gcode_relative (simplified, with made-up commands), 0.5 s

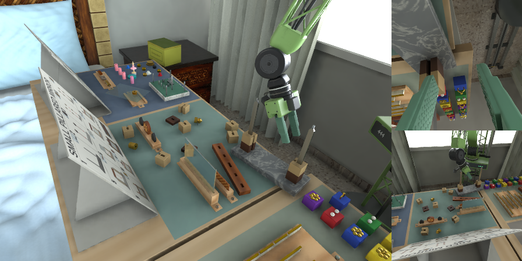R 609 72 107, -32 41 -86, -79 -62 0, 49. Base. Camera 957 686 585, -6 -80 -59, -100 4 4

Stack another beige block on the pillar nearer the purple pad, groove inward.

G91 G1 X-9.1 Y-105.5 Z-17.1 A0.0 B-0.3 C-2.4 S48.7
